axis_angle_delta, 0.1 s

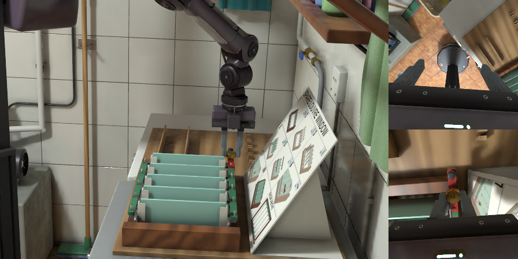R 344 -503 98, 0 -1 -100, 72 -69 0, 26. L 481 36 479, 0 0 -100, 0 -100 0, 110. Base. Camera -783 -1547 669, 65 69 -32, 73 -68 4

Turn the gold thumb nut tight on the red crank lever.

right position: 0.2 0.3 -0.1; rotation: 0.01 -0.01 -1.00 27.1; gripper: 0.0
left position: 0.1 0.0 0.0; rotation: 0.08 1.00 -0.03 0.1
base: 0.0 0.0 0.0
